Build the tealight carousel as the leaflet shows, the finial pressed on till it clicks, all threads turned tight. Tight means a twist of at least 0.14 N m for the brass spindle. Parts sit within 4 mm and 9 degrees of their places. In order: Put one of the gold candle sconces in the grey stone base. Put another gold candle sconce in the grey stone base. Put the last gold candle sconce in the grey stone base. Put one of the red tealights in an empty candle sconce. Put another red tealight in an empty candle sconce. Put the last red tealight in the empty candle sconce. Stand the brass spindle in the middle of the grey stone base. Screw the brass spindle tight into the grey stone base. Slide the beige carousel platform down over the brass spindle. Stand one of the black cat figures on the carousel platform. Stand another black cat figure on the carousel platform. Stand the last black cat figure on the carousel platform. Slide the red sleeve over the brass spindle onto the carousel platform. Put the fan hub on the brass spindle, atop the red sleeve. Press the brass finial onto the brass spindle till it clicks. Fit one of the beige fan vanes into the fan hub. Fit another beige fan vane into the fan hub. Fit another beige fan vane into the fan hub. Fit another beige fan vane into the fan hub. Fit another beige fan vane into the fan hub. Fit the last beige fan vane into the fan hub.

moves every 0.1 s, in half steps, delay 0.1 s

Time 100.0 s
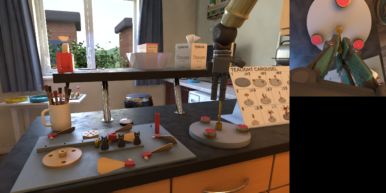C512 R571539424500600500455500411007e604386357

R500498500501550502500e505502502
R499498496500522500500
hold
hold
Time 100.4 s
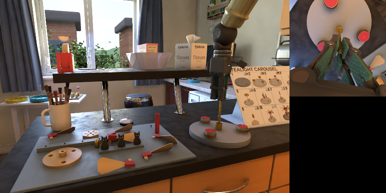C512 R571539424500600500430500428007e604386357

R496498495499500503532
hold
hold
hold
